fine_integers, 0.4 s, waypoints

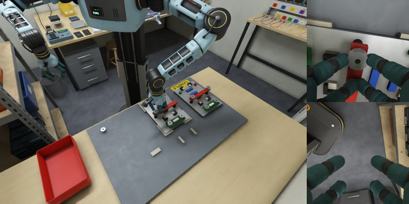R 324 -257 193, -7 -6 -100, 61 -79 0, 31, tips 19 -23 131, 19 24 131, -19 24 131, -19 -23 131. L 311 308 85, -8 5 -100, -51 -86 0, 17, tips 19 16 130, 19 -17 131, -19 -5 130, -19 4 131. Base. Camera 810 428 716, -64 -19 -75, -27 96 -1
32365,-25660,19253,29447,9997,-1352,3083,1890,-2337,13061,1857,2366,13054,-1857,2352,13103,-1857,-2349,13094,31115,30764,8518,-29979,8303,1400,1743,1896,1646,12972,1857,-1717,13086,-1857,-516,13015,-1857,402,13073,0,0,0

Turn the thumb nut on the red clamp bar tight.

32379,-25611,19289,29458,9987,-1381,3104,1871,-2416,13066,1857,2344,13054,-1857,2303,13086,-1857,-2289,13077,31573,31269,8617,-27699,13816,1302,247,1844,-1035,11499,1857,2418,10238,-1857,3122,9910,-1857,-3439,9733,5,3,-7
